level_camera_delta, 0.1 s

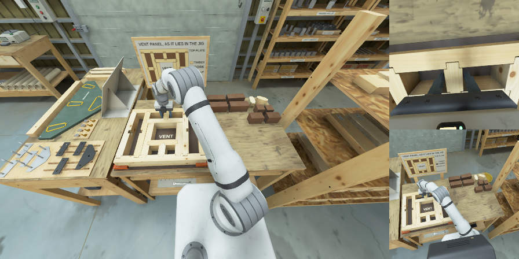R -193 651 623, 0 100 -1, 100 0 3, 48. Base. Head -2 52. Camera 718, 0 79 62, 100 0 0

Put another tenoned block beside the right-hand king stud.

R501493499500500500500 B500500500 E500499
